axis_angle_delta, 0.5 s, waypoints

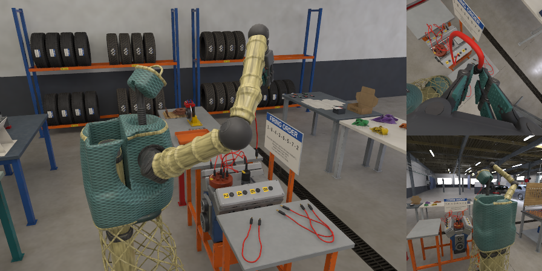R 606 -270 856, 39 22 -89, 50 -86 1, 15. Base. Camera -154 -1472 1128, 32 87 -37, 94 -35 -1

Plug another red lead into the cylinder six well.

position: 0.0 -0.1 -0.1; rotation: 0.99 -0.16 0.02 0.1; gripper: 0.1
base: 0.0 0.0 4.9
